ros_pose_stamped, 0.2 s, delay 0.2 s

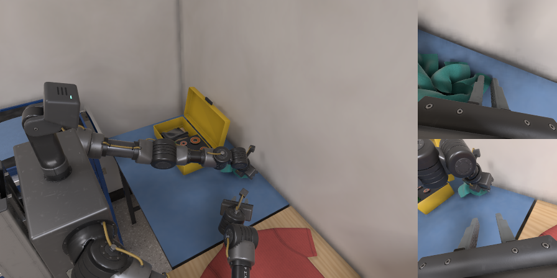R 603 -116 126, 65 58 -50, 69 -73 5, 35. L 793 55 16, 50 13 -86, 17 -99 -5, 15. Base. Camera 88 -672 1072, 41 64 -65, 85 -52 3
right_pose: {position: {x: 0.6031, y: -0.1157, z: 0.1257}, orientation: {x: -0.800, y: -0.331, z: -0.472, w: 0.166}}
right_gripper: {position: 0.0350}
left_pose: {position: {x: 0.7931, y: 0.0549, z: 0.0163}, orientation: {x: -0.960, y: -0.073, z: -0.265, w: 0.046}}
left_gripper: {position: 0.0151}
base: {forward: 0.0000, left: 0.0000, turn_left: 0.000}

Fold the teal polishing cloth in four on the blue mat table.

right_pose: {position: {x: 0.6034, y: -0.1155, z: 0.1255}, orientation: {x: -0.800, y: -0.331, z: -0.472, w: 0.166}}
left_pose: {position: {x: 0.7919, y: 0.0611, z: 0.0151}, orientation: {x: -0.960, y: -0.073, z: -0.266, w: 0.046}}
left_gripper: {position: 0.0070}
